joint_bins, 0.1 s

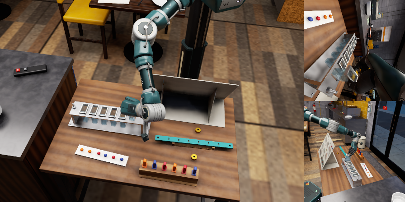R joints 52 66 -78 56 67 -112 98, 299 -578 166, -57 36 -74, -56 -83 2, 16, tips 16 25 124, 15 69 125, 7 45 63, -10 43 56, -22 42 50. Torso joints 879. Base. Camera 1012 -851 1099, -58 30 -75, 42 91 4

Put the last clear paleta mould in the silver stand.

126 130 129 133 129 130 132 3 128 128 128 128 128 128 128 128 128 128 128 128 128 128 128 128 128 128 128
